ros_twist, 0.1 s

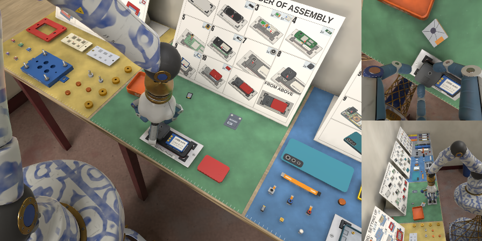R 414 62 39, -2 17 -98, 11 -98 -17, 50, tips 0 -31 134, 30 16 135, -30 16 135. Base. Camera 141 -272 647, 44 39 -81, 65 -76 -1

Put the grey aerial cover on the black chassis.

twist: {linear: {x: -0.003, y: -0.004, z: -0.025}, angular: {x: 0.00, y: 0.00, z: 0.00}}
gripper: {position: 0.035}
thumb: {thumb_x: 0.000, thumb_y: 0.000, thumb_z: 0.000}
index: {index_x: 0.000, index_y: 0.000, index_z: 0.000}
middle: {middle_x: 0.000, middle_y: 0.000, middle_z: 0.000}
cmd_vel: {linear: {x: 0.000, y: 0.000}, angular: {z: 0.00}}
